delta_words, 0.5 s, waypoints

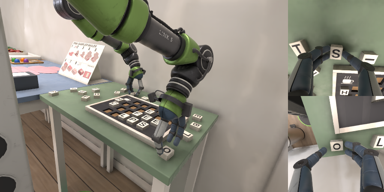R 88 254 356, 1 100 1, 66 -2 75, 45, tips 0 -32 146, 12 30 147, -12 30 147. L -31 274 846, -1 100 1, 76 2 -65, 29, tips 0 24 146, 12 -22 147, -12 -23 147. Base. Camera 296, 3 32 95, 100 -9 0

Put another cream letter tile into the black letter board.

R right 0 open 1t500500500i500500500m500500500 L up 22 close 19t500486496i500510497m500510497 B500500500
